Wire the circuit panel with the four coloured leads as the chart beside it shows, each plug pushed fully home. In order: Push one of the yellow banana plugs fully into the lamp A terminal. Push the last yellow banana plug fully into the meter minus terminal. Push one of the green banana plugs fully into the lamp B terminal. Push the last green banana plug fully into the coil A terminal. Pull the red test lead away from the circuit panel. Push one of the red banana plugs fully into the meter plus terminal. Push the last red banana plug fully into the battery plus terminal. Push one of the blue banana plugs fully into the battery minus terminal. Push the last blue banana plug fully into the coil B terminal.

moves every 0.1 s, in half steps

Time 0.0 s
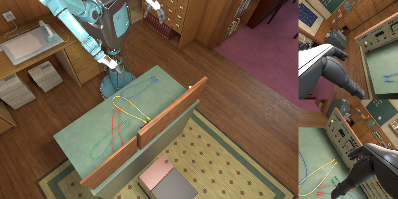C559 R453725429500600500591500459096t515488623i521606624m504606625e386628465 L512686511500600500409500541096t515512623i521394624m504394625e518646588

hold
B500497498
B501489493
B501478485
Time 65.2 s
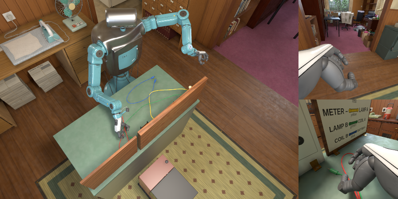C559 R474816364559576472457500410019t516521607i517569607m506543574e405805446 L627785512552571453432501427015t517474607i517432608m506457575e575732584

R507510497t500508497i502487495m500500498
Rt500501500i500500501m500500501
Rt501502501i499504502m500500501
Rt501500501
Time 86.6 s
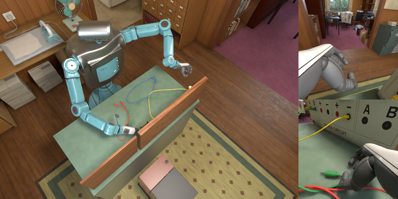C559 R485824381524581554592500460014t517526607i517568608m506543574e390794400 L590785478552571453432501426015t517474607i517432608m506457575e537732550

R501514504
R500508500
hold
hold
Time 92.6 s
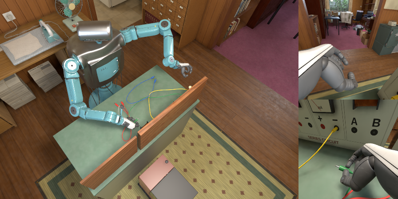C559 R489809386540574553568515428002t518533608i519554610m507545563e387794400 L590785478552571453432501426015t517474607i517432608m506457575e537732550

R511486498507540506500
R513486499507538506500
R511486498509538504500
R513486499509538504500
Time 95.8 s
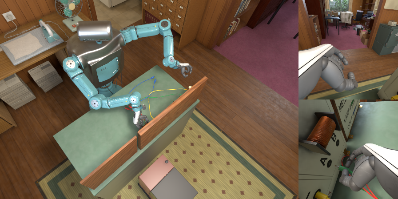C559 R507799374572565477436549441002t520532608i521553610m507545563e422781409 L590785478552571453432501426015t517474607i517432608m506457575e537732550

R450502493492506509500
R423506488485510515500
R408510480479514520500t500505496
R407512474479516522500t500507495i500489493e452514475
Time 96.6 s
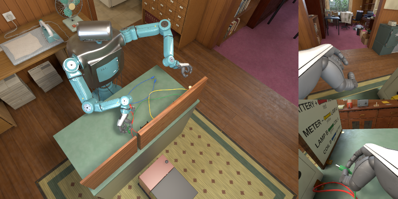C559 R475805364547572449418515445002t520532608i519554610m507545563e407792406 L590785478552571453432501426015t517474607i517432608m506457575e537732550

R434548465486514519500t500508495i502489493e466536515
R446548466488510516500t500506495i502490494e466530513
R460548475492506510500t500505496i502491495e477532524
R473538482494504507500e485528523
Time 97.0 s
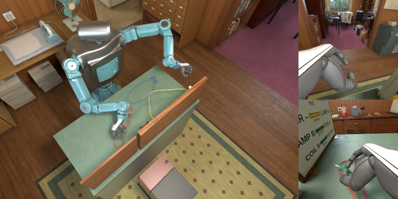C559 R464815357536572441413503450001t520532608i521554610m507545563e401800411 L590785478552571453432501426015t517474607i517432608m506457575e537732550

R480530488497504505500
R490520492i500490494
R495510495
R496504499498500500500
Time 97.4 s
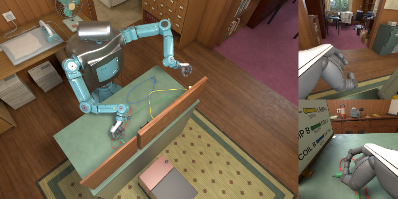C559 R461819355534572439413501452000t520535605i523546606m507545563e400802412 L590785478552571453432501426015t517474607i517432608m506457575e537732550

Rt498504498i497499498
R500500500t498505498
Rt499507498i499498498
Rt500507498i501495497
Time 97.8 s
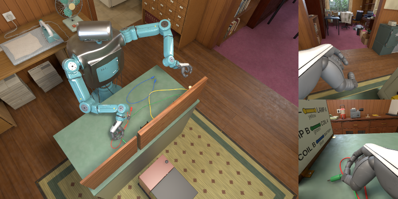C559 R461819355534571439413500451000t518537605i521548606m507545563e399802412 L590785478552571453432501426015t517474607i517432608m506457575e537732550

Rt500507497i501494496
Rt500508496i501493495
hold
R500500500502496500500t500503497i500499497m500500502
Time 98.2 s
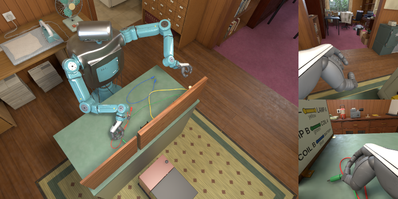C559 R461819355534572439413500451000t518538605i520548606m507545563e399802412 L590785478552571453432501426015t517474607i517432608m506457575e537732550

R502500498502492502500t500495500i499511500m500500504
R505500497505484503500t499488502i498519502m500499509
R509498496509474506500i497518502m500499506
R511498494510466508500t499492502m499500506
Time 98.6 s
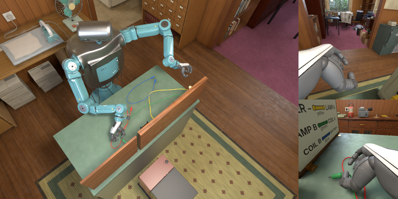C559 R463819355540576448421500439012t517527607i517567607m507543571e396802411 L590785478552571453432501426015t517474607i517432608m506457575e537732550

R514498493510464508500t499497500i499504500m500500504
R514498493510464510500m500500503
R512498492510464510500i500499500
R512498492510466510500e479484475
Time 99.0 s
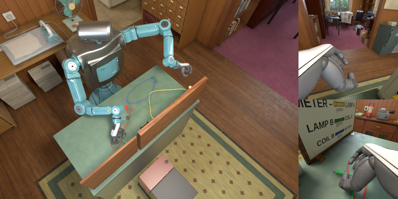C559 R466819354546582466440500420015t517526606i517568607m506543574e392800407 L590785478552571453432501426015t517474607i517432608m506457575e537732550

R511498494508468510500
R509498496504476509500
R505498497503486505500
R502506498502494502500
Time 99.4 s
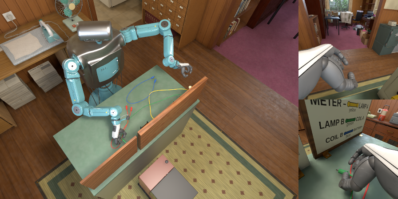C559 R468818354545586475452500412015t517526606i517568607m506543574e389798404 L590785478552571453432501426015t517474607i517432608m506457575e537732550

R503514497
R505524497
R507528497
R504522499
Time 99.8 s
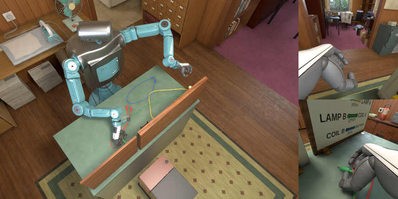C559 R468823353545586476452500412015t517526606i517568607m506543574e390799405 L590785478552571453432501426015t517474607i517432608m506457575e537732550

R502512500
hold
hold
hold
Rt501505500i501495500
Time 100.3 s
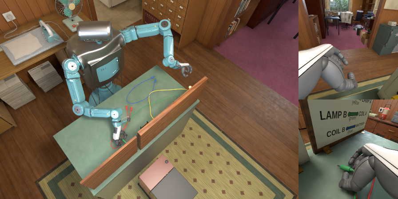C559 R469824353545586475452500412015t517526606i517568607m506543574e390799405 L590785478552571453432501426015t517474607i517432608m506457575e537732550

hold
Ri501495500
Ri500495500
Rt500502500i500495500
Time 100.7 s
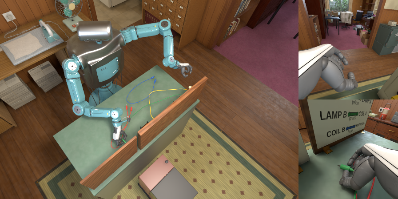C559 R469824353545586475452500412007t518530606i518562608m506543574e390799405 L590785478552571453432501426015t517474607i517432608m506457575e537732550

Rt500502500i500495500
Rt500503500i501495500
Rt500499500i500498500
Rt501503498i501496498m500500499
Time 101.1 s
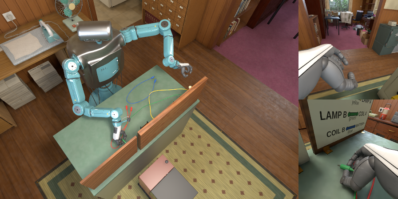C559 R469824353545586475452500412004t517532607i519557608m506543574e390799405 L590785478552571453432501426015t517474607i517432608m506457575e537732550

Rt501508496i501493496m500500497
Rt501512494i502490494
Rt501511495m500500497
R500498500t501511495i502490495m500500497
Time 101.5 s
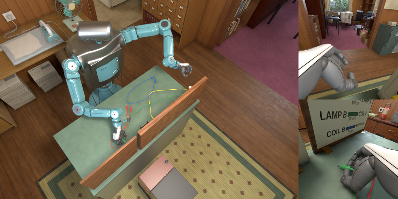C559 R469824353545586475452500412001t518533606i519556607m506544572e390799405 L590785478552571453432501426015t517474607i517432608m506457575e537732550

R498490502m500500497
R497474505502500498500m500500497
R495448513503502497500t501511495i502489494m500500497
R500426527506506493500e512486490
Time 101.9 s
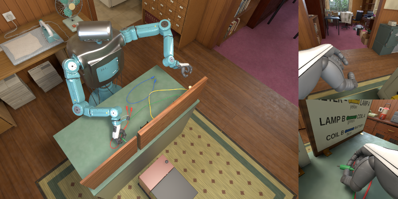C559 R468819354546585476452501412001t518534606i519556608m506545569e390798404 L590785478552571453432501426015t517474607i517432608m506457575e537732550

R508412539511510488500m500500497e528482492
R519408547514512484500e546480497
R531412554516514481500m500500497e562480505
R540426553516516481500e567482512
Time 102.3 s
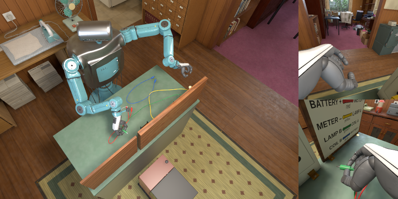C559 R472800364554582479445515418001t517534606i519556608m506545566e398795404 L590785478552571453432501426015t517474607i517432608m506457575e537732550

R545448548514512483500t502511495m500500497e541454478
R543468540511512486500e510420443
R538478533511514486500e507420446
R557490539514516483500e534450485
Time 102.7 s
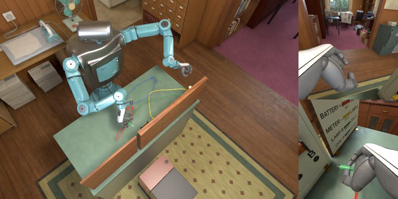C559 R481791373561577480440529425001t517534606i519556608m507545563e404782397 L590785478552571453432501426015t517474607i517432608m506457575e537732550

R581504544514516481500e561482523
R590520527512516480500e565496538
R587530506510516480500
R570534486510512484500
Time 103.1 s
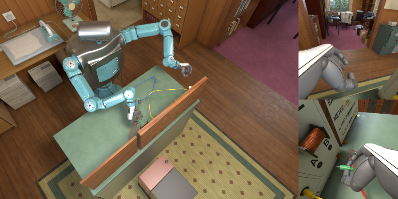C559 R499794379569569479437544436001t517534606i519556608m507545563e417779403 L590785478552571453432501426015t517474607i517432608m506457575e537732550

R552532474506508489500
R534524475504506493500
R518514481
R506506491
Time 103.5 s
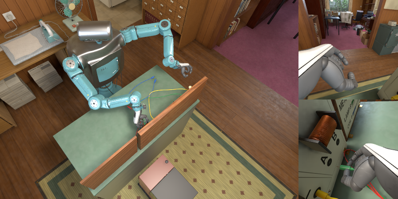C559 R508799375572566478437550441001t517534606i519556608m507545563e422778407 L590785478552571453432501426015t517474607i517432608m506457575e537732550

R501502496498500498500
hold
hold
hold
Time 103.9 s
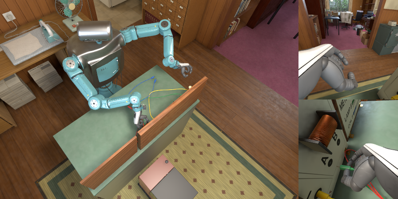C559 R508799374573565478437550441001t517534606i519556608m507545563e422778406 L590785478552571453432501426015t517474607i517432608m506457575e537732550

hold
R501502496497504497500
R506502493493508494500
R511504486491510492500
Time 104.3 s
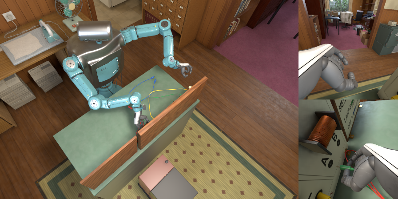C559 R508799373573563474436550441001t517534606i519556608m507545563e422779407 L590785478552571453432501426015t517474607i517432608m506457575e537732550

R516506481491510492500
R514504481493508494500
R514500484
R510498490500500498500
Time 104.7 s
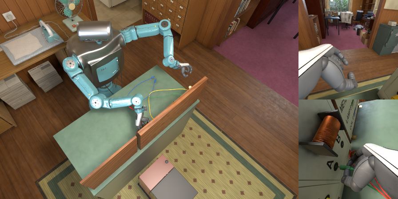C559 R511800370574559468435550442001t517534606i519556608m507545563e424778409 L590785478552571453432501426015t517474607i517432608m506457575e537732550

R506500493
hold
hold
hold
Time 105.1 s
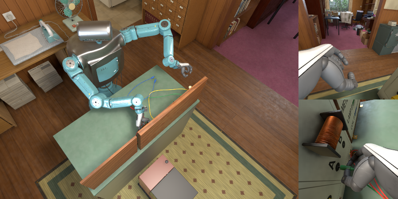C559 R512800369574559468436550442001t516534606i519556608m507545563e425778409 L590785478552571453432501426015t517474607i517432608m506457575e537732550

hold
hold
hold
R502500498
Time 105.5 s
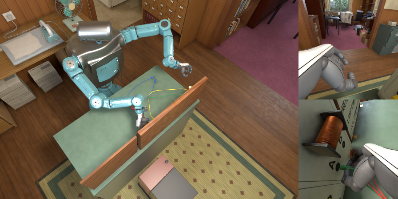C559 R512800369575559468436550442001t516534606i519556608m507545563e425778409 L590785478552571453432501426015t517474607i517432608m506457575e537732550

hold
hold
hold
hold
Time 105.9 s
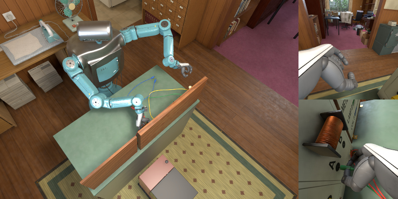C559 R512800369574559468436550442001t516534606i519556608m507545563e425777409 L590785478552571453432501426015t517474607i517432608m506457575e537732550

hold
hold
hold
Rt504513493i503487492
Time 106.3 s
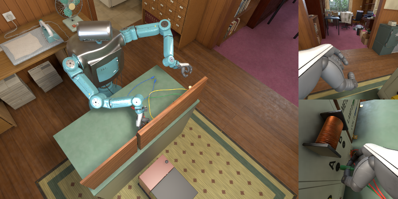C559 R512800369574559468436550442001t516534606i519556608m507545563e425777409 L590785478552571453432501426015t517474607i517432608m506457575e537732550

R505500497t504519489i504482488
R509500496500502502500
R512498492502504502500t504520488
R514498493502504502500i504481487
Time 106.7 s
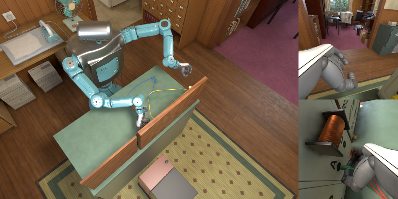C559 R513800368573560467434550444001t516535606i519556608m507545563e426776409 L590785478552571453432501426015t517474607i517432608m506457575e537732550

R514498491502506500500
R515498489504506501500e522470505
R515498487503506503500e520466502
R512496490502504502500e516472503
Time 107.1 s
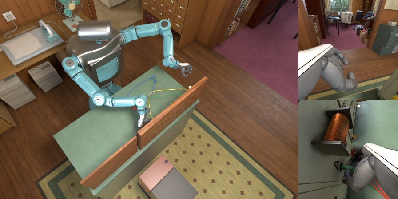C559 R515800367571562465431550448000t515535605i519556608m507545563e430772410 L590785478552571453432501426015t517474607i517432608m506457575e537732550

R510496490500502500500e512478503
Re508484500
R510498490500500500500
hold
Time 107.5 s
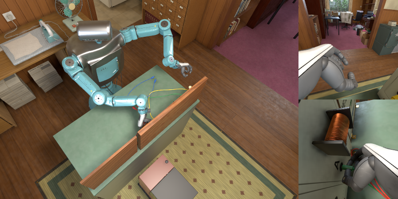C559 R515800367570562464430550449000t515535605i519556608m507545563e430770410 L590785478552571453432501426015t517474607i517432608m506457575e537732550

hold
R512496490502502500500
R513496488503508503500t505520489i504480486
R514496491503512505500t505520488e532458523
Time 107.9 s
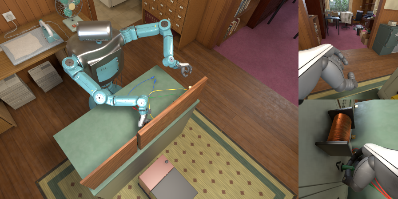C559 R515800366568564463428550452000t514535605i519556608m506545563e432768412 L590784478552571453432501426015t517474607i517432608m506457575e537732550

R514496491503512505500t506520488e534452524
R512496492503506503500
R512498492502502500500
hold
